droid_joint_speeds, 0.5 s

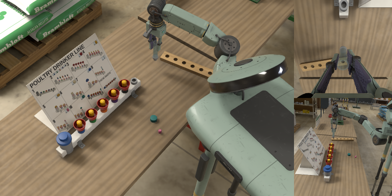R joints 55 107 -77 83 -74 105 -73, 761 -105 177, 0 -1 -100, 97 26 0, 23. Torso joints 591. Base. Camera -322 718 1528, 50 -35 -79, -58 -82 0

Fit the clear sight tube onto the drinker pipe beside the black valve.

[-0.24, 0.10, 0.06, 0.24, 0.17, -0.02, 0.51, 0.88, 0.000, 0.000, 0.000, 0.000]
